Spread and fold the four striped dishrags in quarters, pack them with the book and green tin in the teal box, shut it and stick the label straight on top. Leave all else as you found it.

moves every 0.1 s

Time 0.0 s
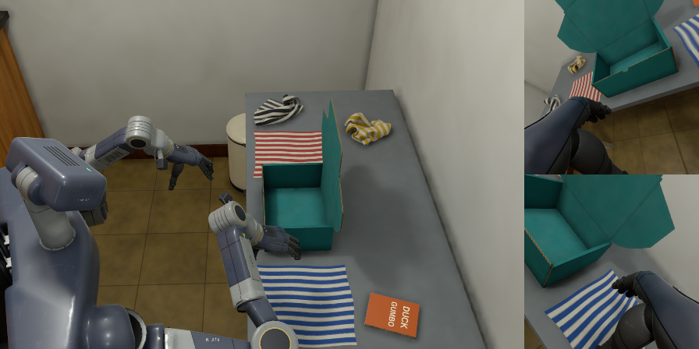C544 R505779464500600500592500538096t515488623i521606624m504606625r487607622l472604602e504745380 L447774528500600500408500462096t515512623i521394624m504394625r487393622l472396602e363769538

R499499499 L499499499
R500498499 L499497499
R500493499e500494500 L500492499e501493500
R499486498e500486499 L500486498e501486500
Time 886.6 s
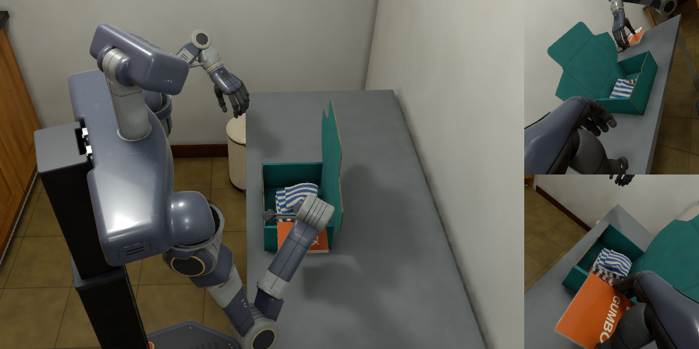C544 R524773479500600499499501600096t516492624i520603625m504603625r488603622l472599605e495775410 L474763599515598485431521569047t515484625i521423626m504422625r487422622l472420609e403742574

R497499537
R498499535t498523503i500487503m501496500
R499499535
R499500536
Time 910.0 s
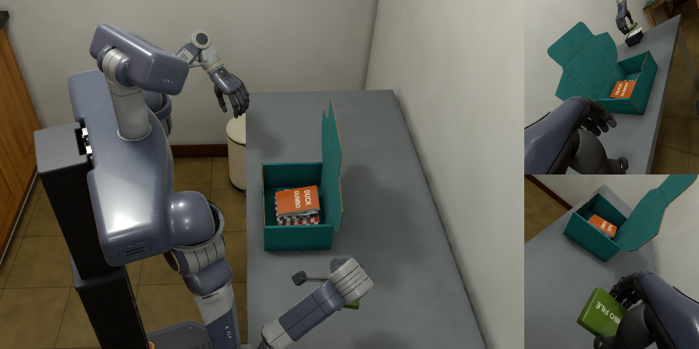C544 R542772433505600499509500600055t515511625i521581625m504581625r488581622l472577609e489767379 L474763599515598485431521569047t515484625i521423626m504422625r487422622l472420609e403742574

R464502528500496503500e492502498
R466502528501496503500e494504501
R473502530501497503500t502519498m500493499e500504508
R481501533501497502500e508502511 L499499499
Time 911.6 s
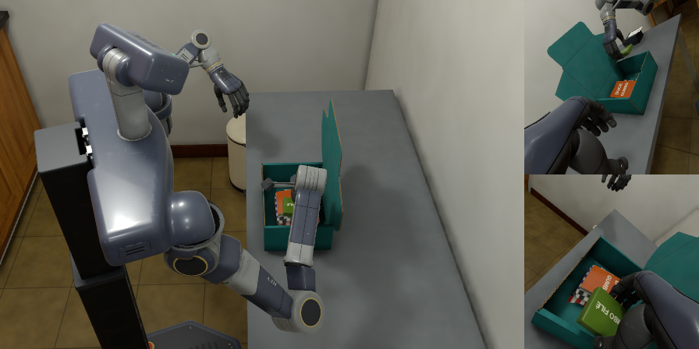C544 R523773506500600500498500600055t515511625i521581625m504581625r488581622l472577609e518759410 L474763599515598485431521569047t515484625i521423626m504422625r487422622l472420609e403742574

R501502544
R502502542
R502503538
R501504533
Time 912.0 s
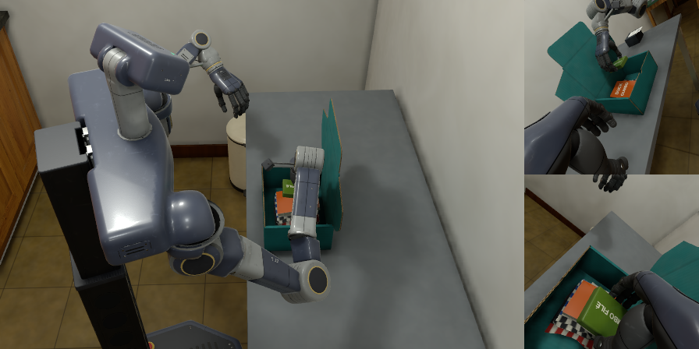C544 R524775525500600500498500600055t515511625i521581625m504581625r488581622l472577609e522753425 L474763599515598485431521569047t515484625i521423626m504422625r487422622l472420609e403742574

R502509526
R502514520
R502518514
R501519510
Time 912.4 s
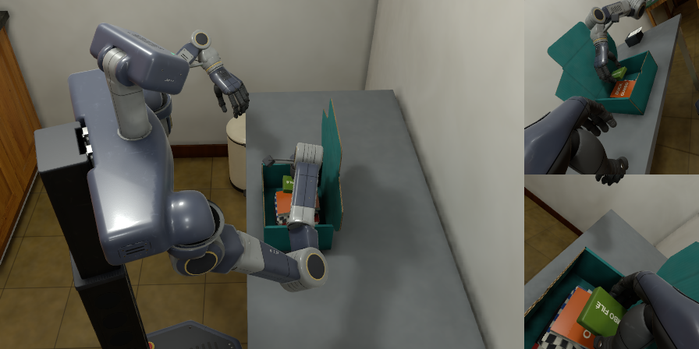C544 R525782533500600500498500600055t515511625i521581625m504581625r488581622l472577609e522752433 L474763599515598485431521569047t515484625i521423626m504422625r487422622l472420609e403742574

R501517507500500500500e498500505
R500512504
R500506501
hold
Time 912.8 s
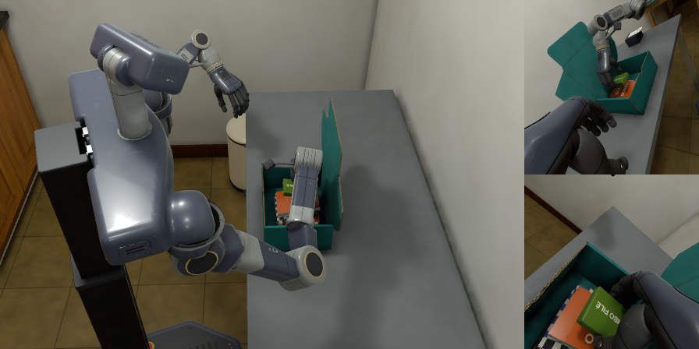C544 R525787536500600500498500600055t515511625i521581625m504581625r488581622l472577609e521753434 L474763599515598485431521569047t515484625i521423626m504422625r487422622l472420609e403742574

R500499499
hold
hold
R499501499500500498500
R499504499501500496500
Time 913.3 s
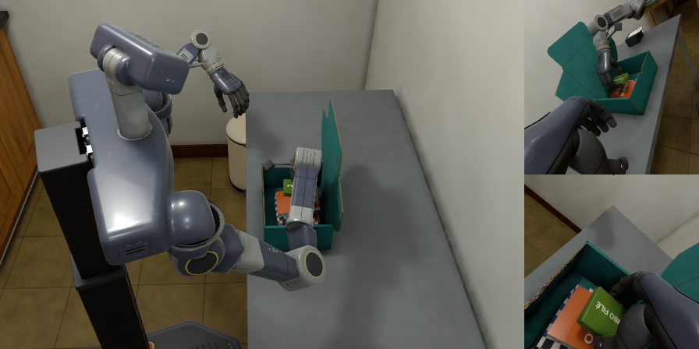C544 R525788536502600500498500600055t515511625i521581625m504581625r488581622l472577609e521753434 L474763599515598485431521569047t515484625i521423626m504422625r487422622l472420609e403742574

R498507500501500494500
R498508500500500493500
R498509500500500493500
R498509500501500493500
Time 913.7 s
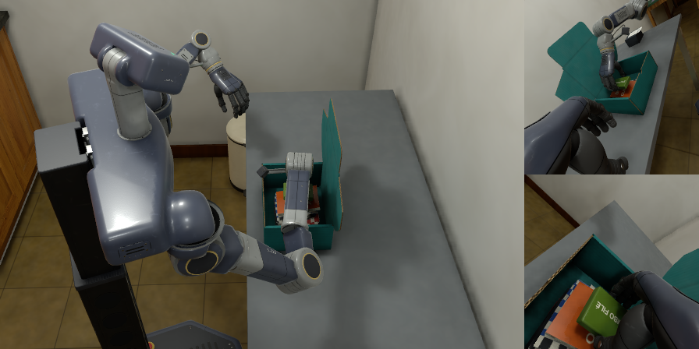C544 R525792536512599500498500600055t515511625i521581625m504581625r488581622l472577609e519755434 L473763599515598485431521569047t515484625i521423626m504422625r487422622l472420609e403742574

R498507500501499494500
R498505499500499496500
R499503499500500498500
hold
